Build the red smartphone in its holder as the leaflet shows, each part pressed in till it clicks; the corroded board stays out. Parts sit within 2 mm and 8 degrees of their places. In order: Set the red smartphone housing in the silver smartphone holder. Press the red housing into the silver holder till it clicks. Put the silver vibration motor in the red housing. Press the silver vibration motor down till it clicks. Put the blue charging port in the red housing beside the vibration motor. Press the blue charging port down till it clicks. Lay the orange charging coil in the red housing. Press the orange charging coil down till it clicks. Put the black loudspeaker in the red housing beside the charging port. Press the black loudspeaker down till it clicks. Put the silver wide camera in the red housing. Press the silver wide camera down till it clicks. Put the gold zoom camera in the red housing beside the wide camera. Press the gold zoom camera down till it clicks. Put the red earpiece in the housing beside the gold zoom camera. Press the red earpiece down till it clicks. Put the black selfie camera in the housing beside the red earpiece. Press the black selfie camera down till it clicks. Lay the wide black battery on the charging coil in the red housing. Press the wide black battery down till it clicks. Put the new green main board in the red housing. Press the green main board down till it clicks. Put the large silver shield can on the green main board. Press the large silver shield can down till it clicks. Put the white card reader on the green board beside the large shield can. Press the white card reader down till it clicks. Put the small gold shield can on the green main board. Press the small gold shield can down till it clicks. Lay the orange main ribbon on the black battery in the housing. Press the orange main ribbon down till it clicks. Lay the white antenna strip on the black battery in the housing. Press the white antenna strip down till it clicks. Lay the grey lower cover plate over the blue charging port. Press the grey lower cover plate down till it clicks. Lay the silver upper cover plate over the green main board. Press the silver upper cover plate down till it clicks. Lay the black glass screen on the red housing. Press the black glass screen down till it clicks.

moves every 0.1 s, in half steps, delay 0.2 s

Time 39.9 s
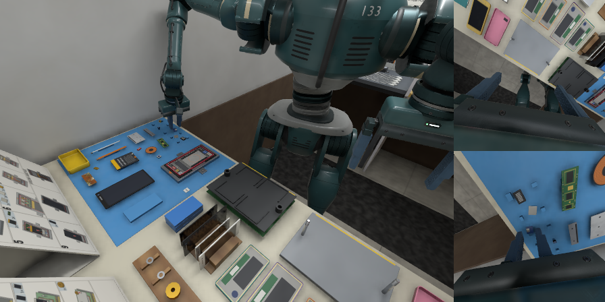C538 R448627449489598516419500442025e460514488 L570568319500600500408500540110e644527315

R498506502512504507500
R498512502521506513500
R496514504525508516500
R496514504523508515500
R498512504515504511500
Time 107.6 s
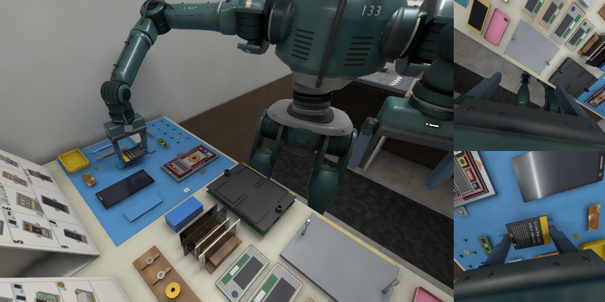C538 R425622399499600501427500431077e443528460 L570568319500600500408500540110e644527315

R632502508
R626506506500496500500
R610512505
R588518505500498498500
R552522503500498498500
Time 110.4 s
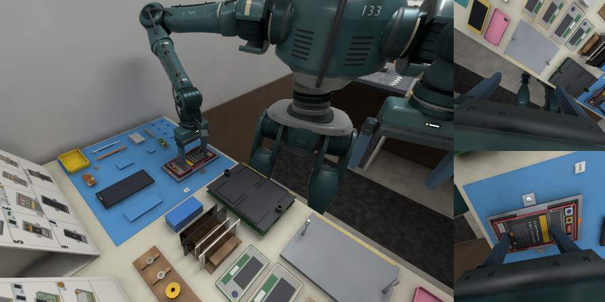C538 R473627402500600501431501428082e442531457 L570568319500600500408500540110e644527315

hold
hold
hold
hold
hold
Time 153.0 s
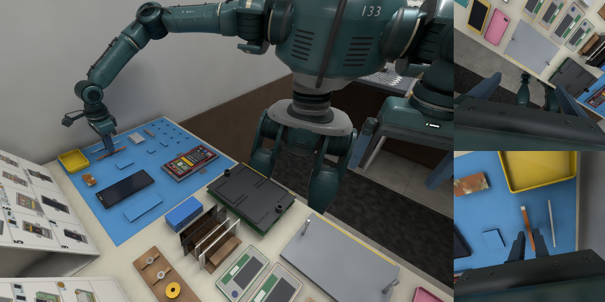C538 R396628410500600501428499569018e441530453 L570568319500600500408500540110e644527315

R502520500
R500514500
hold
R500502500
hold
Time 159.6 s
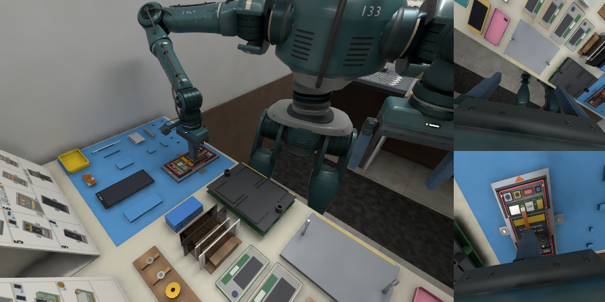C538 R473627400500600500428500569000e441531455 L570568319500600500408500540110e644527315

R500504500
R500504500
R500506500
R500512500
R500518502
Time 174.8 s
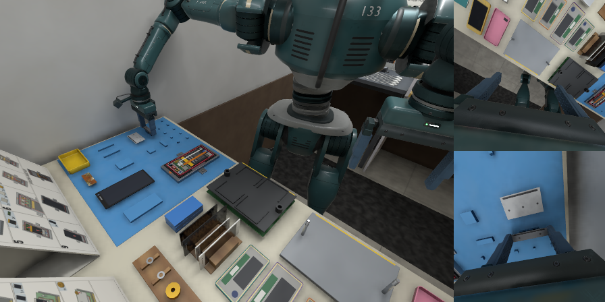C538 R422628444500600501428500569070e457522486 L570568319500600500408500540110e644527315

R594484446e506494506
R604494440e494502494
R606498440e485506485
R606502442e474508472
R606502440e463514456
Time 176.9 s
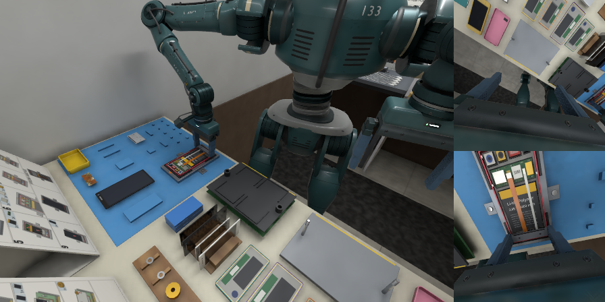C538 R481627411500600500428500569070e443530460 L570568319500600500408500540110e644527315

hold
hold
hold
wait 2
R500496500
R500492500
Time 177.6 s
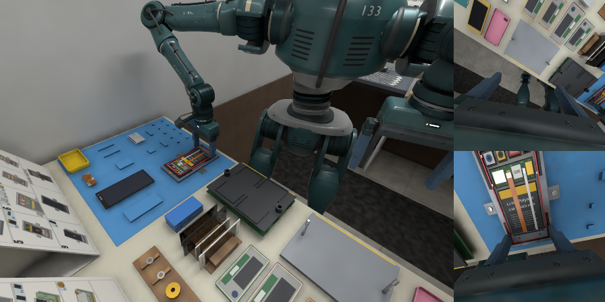C538 R481628411500600500428499569075e443530459 L570568319500600500408500540110e644527315

hold
R500498500
hold
R500500500500500500470
hold
hold
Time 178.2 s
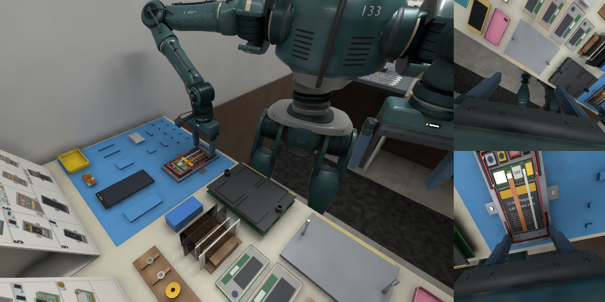C538 R481627411500600500428499569075e443530460 L570568319500600500408500540110e644527315

hold
hold
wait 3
R502502500
R502506500
R500508500
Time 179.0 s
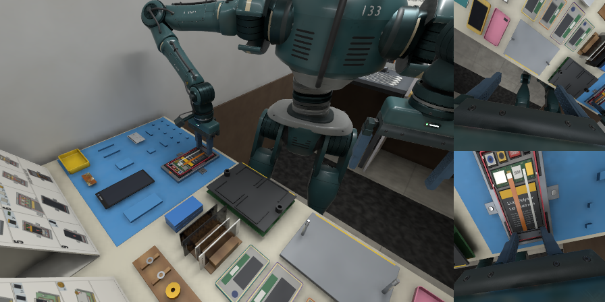C538 R481627411500600500428499569045e443530460 L570568319500600500408500540110e644527315

R498512502
R498518502
R498524502500500500500
R498530502
hold
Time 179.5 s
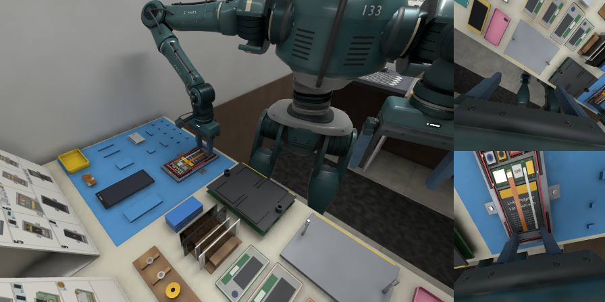C538 R481627411499600500428500569045e443530459 L571568319499600500408500540110e644527315

R498530502
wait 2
R498512502
R498492502
R496480504
R488472503500500500536
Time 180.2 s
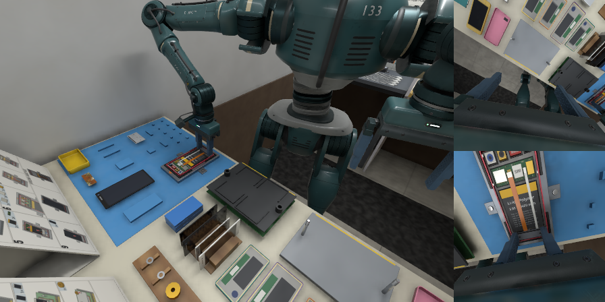C538 R481627411500600500428500569045e443530460 L571568319499600500408500540110e644527315

R463476512
R435484522
R406492530
R390496535
R383498539
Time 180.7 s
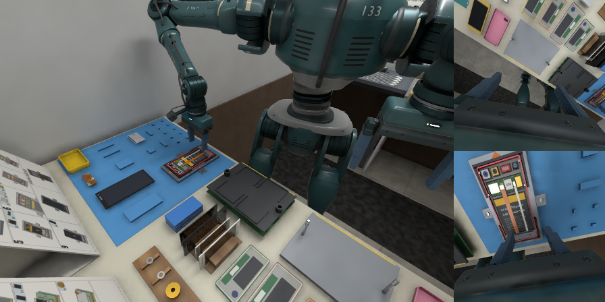C538 R473622413500600500428500569066e447526471 L570568319500600500408500540110e644527315

R383500539
R383500539500498500500
R381500539
R381502539
R388506537e493510492
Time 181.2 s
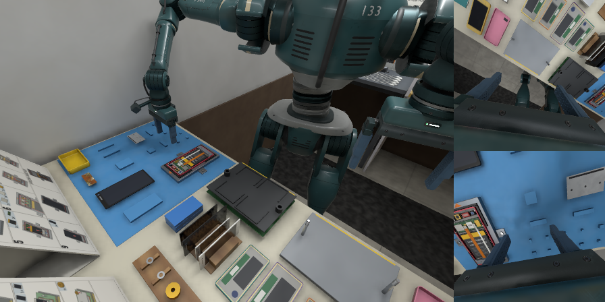C538 R442622424500600500428500569081e454521482 L570568319500600500408500540110e644527315

R404514530e487516483
R422520525
R453522515
R477522509
R492514504
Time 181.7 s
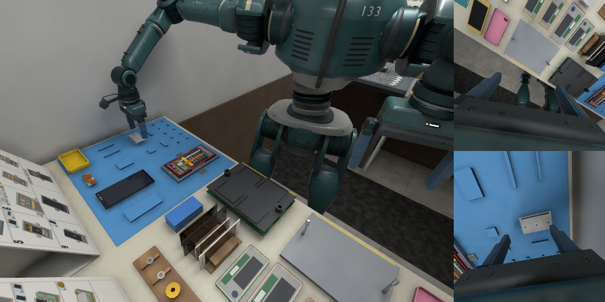C538 R414624432501600500428500569081e452523478 L570568319500600500408500540110e644527315

hold
hold
hold
hold
hold
R502502500
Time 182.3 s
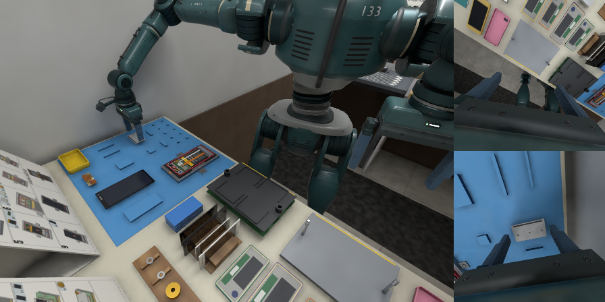C538 R411627434500600501428500569081e450524476 L570568319500600500408500540110e644527315

hold
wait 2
R500510500
R500520500
R500520500
R500512500
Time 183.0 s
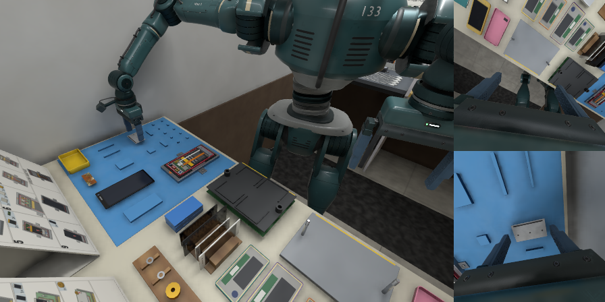C538 R411628434500600501428500569081e450524475 L570568319500600500408500540110e644527315

R500506500
R500504500
hold
hold
R500500500500500500497
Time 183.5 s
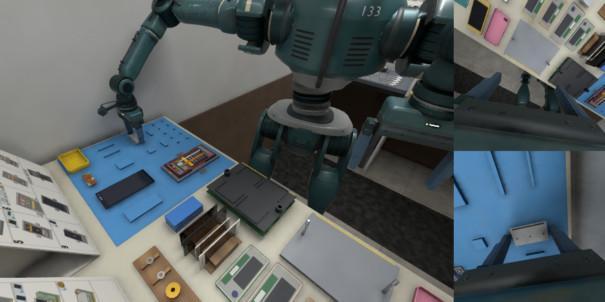C538 R411631434500600501428500569081e449525473 L570568319500600500408500540110e644527315

hold
R500500500500500500497
hold
R500500500500500500497
hold
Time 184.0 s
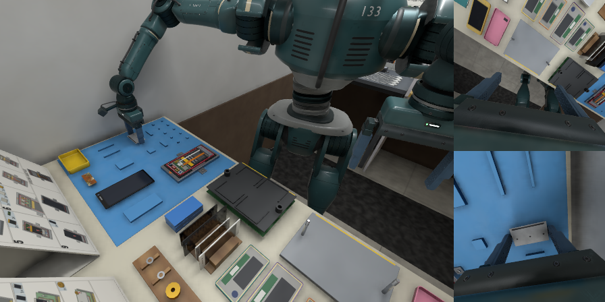C538 R411632434500600501428500569075e449525473 L570568319500600500408500540110e644527315

R500500500500500500497
hold
R500500500500500500497
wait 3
R500488500
R502474498
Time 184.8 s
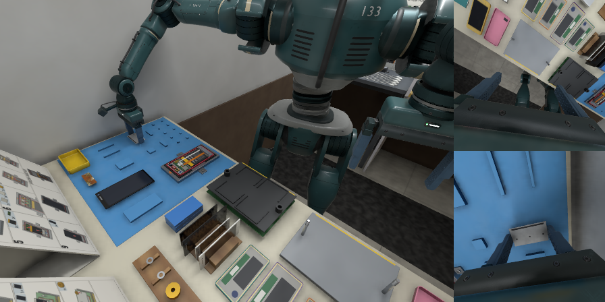C538 R411632434500600501428500569070e449525473 L570568319500600500408500540110e644527315

R517462485
R538458466
R561468446
R578482431
R587494423
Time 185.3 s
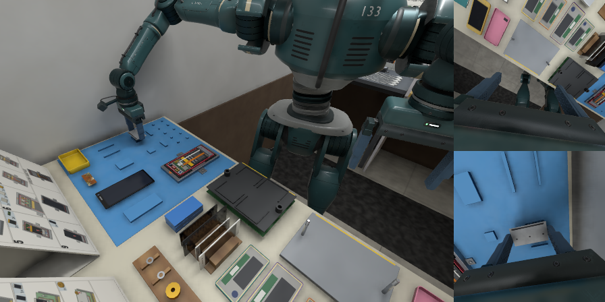C538 R415624430500600501428500569070e451523477 L570568319500600500408500540110e644527315

R589500421
R589500421
R587500423
R589502421
R585506425
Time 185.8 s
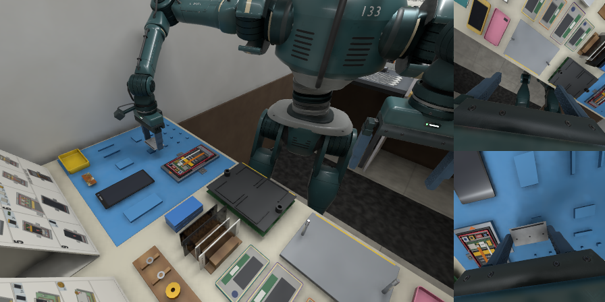C538 R438622410500600501428499569070e448524471 L570568319500600500408500540110e644527315

R572512434
R557518447e480516433
R536522470e489510451
R515520487
R504514498
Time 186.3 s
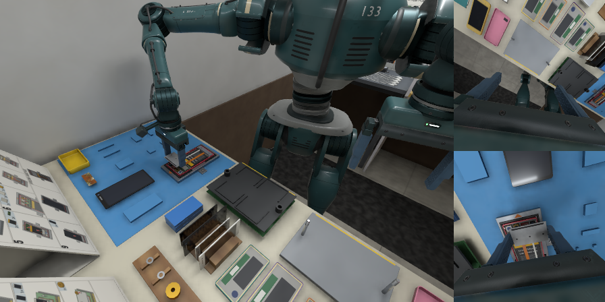C538 R459624392500600501428499569070e441531453 L570568319500600500408500540110e644527315

hold
hold
hold
hold
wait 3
R498502500
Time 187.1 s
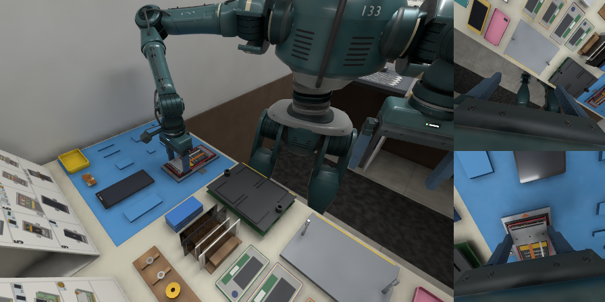C538 R461627390500600500428500569070e441532450 L570568319500600500408500540110e644527315

R498502500500498500500
R500502500
hold
R500502500
R500502500500500500505
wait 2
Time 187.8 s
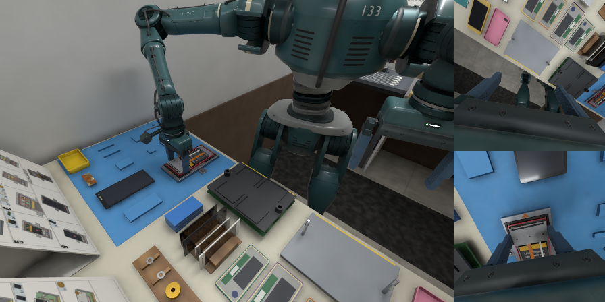C538 R461628390500600500427500568070e441532450 L570568319500600500408500540110e644527315

hold
R500496500
R500492500
hold
hold
R500500500500502500500
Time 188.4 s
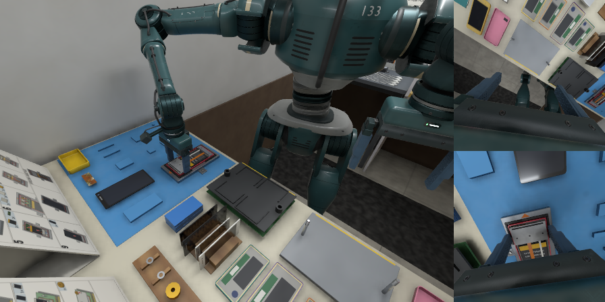C538 R461627390500600500427500568075e441532450 L570568319500600500408500540110e644527315

R500500500500502500470
hold
hold
hold
hold
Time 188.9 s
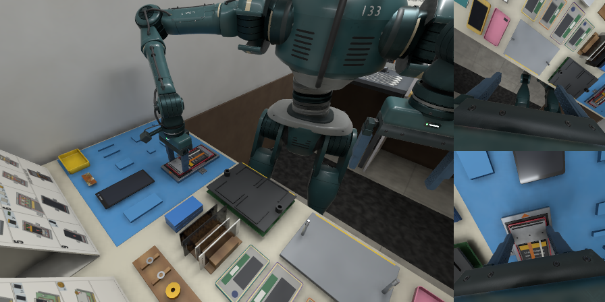C538 R461627390500600500428500569062e441532450 L570568319500600500408500540110e644527315

hold
hold
R500502500
hold
R500504500
R500508500
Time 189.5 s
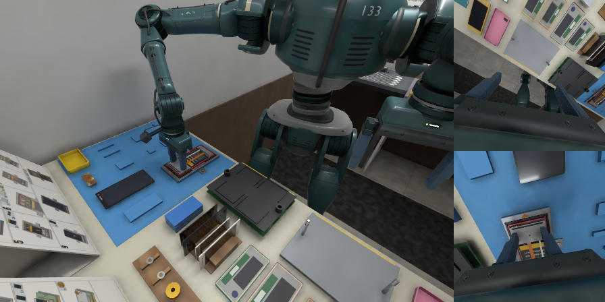C538 R461627390500600500428500569045e441532450 L570568319500600500408500540110e644527315

R500514500
R500520500
R500528500
R500532500
hold
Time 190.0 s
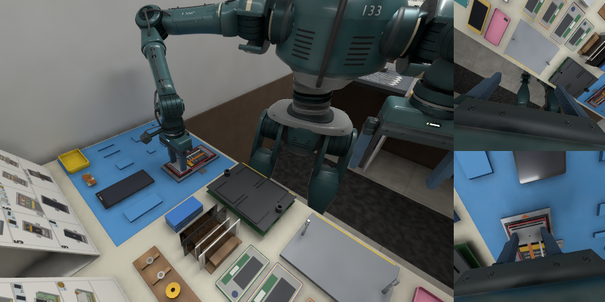C538 R461628390500600500428500569045e441532450 L571568320499600500408500540110e644527315

hold
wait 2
R500512500
R500492500
R498480500
R492472496500500500540
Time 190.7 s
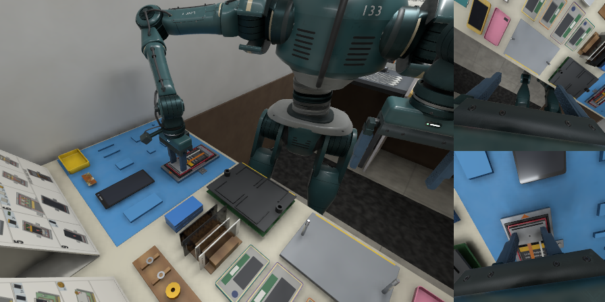C538 R461628390500600500428500569045e441532450 L571568320499600500408500540110e644527315

R469476482500500500540
R442482464500502500535
R421490453
R407494444
R402500440
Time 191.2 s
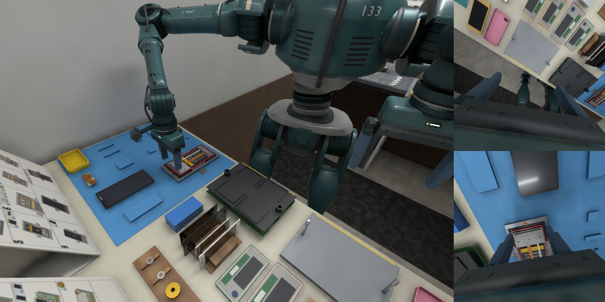C538 R454622386500600501428500569069e441531450 L570568319500600500408500540110e644527315

R401504442e495504444
R417512451e498508440
R434520460e501512448
R461524478
R481522491500502502500
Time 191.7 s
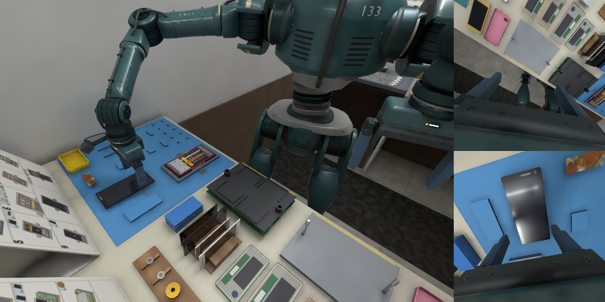C538 R429623371500600501428500570086e439533436 L570568319500600500408500540110e644527315

R494514498
hold
R500500500
hold
R500502500
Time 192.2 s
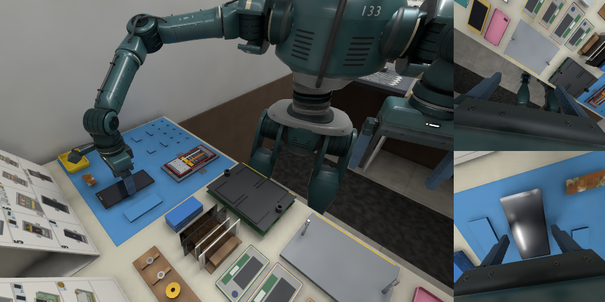C538 R424627368500600501429499570086e440535431 L570568319500600500408500540110e644527315

R500512500
R500520500
R500518500
R500512500
R500506500
R500504500
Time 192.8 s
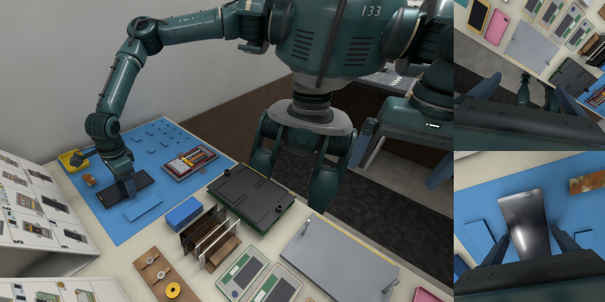C538 R424631368500600501429499570086e440536430 L570568319500600500408500540110e644527315

hold
hold
R500500500500500500496
hold
R500500500500500500496
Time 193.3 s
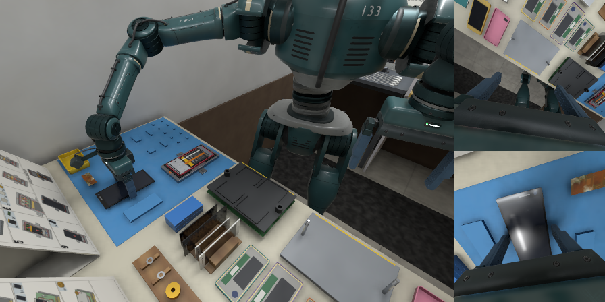C538 R424631368500600501429499570086e440537429 L570568319500600500408500540110e644527315

hold
R500500500500500500496
hold
R500500500500500500496
hold
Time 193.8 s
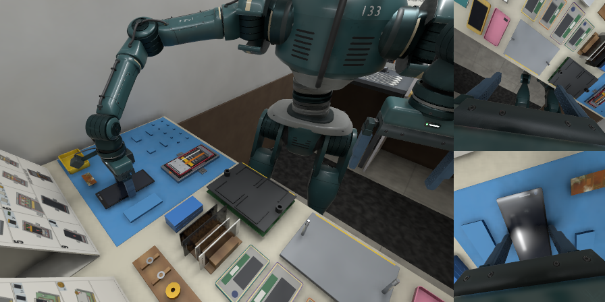C538 R424631368500600501429499570075e440537429 L570568319500600500408500540110e644527315

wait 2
R500486500
R504472502
R521462515
R544460531
R571468548
R590484562
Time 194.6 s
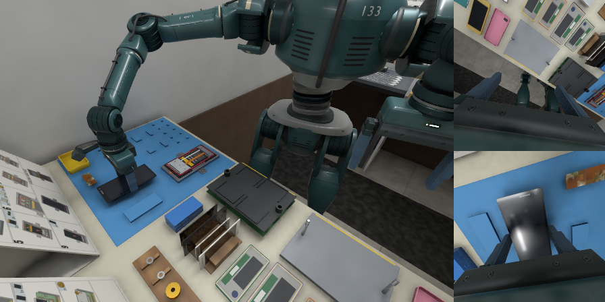C538 R427625370499600501429499570075e440535433 L570568319500600500408500540110e644527315

R600494568500498500506
R602500568
R602504568
R598506564
R585510555500498498500
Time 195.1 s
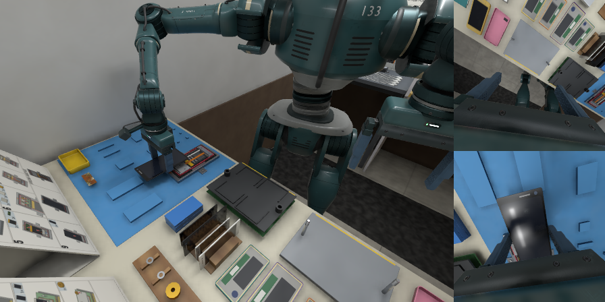C538 R452622387499600500428499570075e441531451 L570568319500600500408500540110e644527315

R567518546
R542522529
R519520511
R508512504
hold
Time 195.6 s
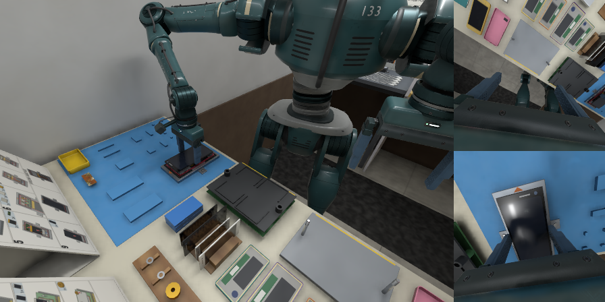C538 R470626399500600500428500569075e442531457 L570568319500600500408500540110e644527315

R500500500
hold
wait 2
R498502498
R498504498
hold
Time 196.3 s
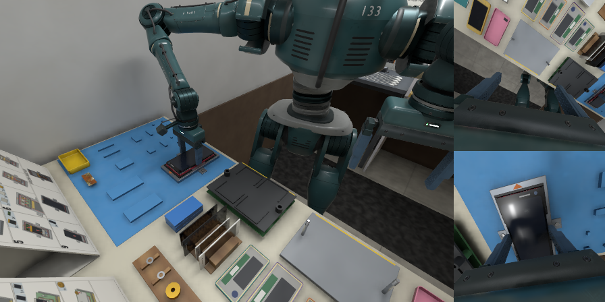C538 R470627399500600500428500569075e442531456 L570568319500600500408500540110e644527315

R500502500
hold
R500500500500500500510
R500500500500500500505
hold
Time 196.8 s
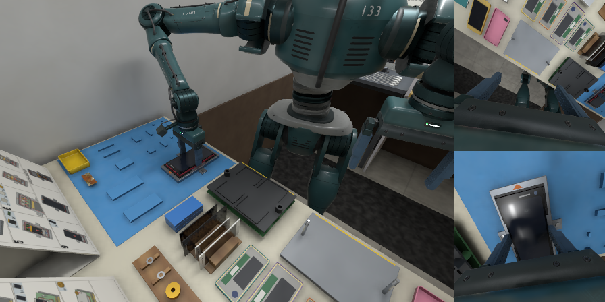C538 R470627399500600500428500569075e442532456 L570568319500600500408500540110e644527315

hold
hold
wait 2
R500494500
R500490500
hold
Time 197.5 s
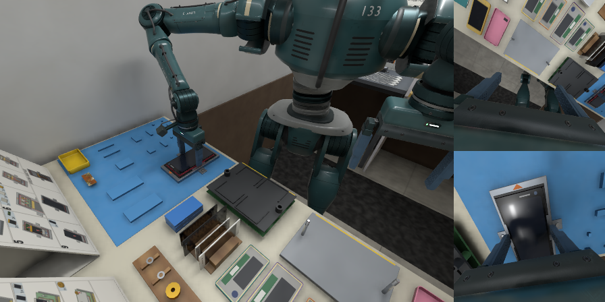C538 R470627399500600500428500569080e442532456 L570568319500600500408500540110e644527315

hold
hold
R500500500500502500470
hold
hold
hold
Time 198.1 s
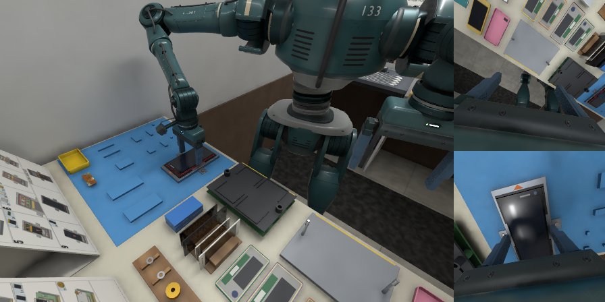C538 R470626399500600500428500569077e442531456 L570568319500600500408500540110e644527315

hold
hold
hold
R500502502
hold
R500504500
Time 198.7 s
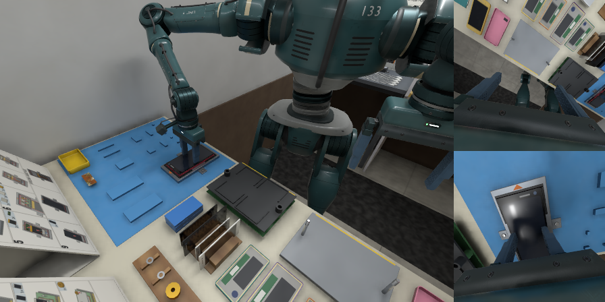C538 R470626399500600500428500570050e442531456 L570568319500600500408500540110e644527315

R500506498
R500514500
R500520500
R500528500e495506482
R500532500
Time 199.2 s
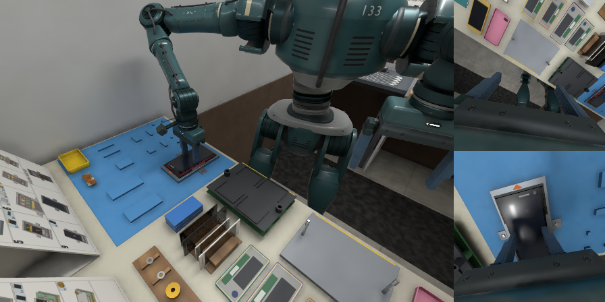C538 R470627399499600500428500570050e442531456 L570568319499600500408500540110e644527315

R500532500
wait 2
R500512500
R500492500500500498540
R500468500500500500540
R500444500500500500540
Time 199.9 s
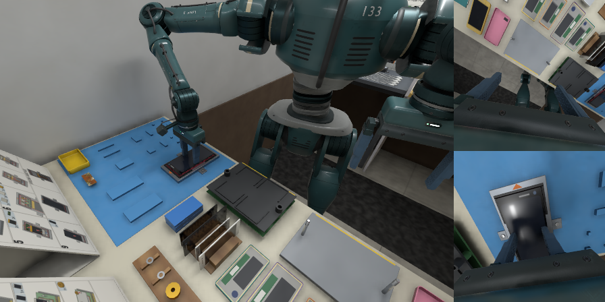C538 R470627399500600500428500570050e442531456 L571568320499600500408500540110e644527315

R500426500500500500540
R500416500500500500537
R502418500
R502426502
R500444500
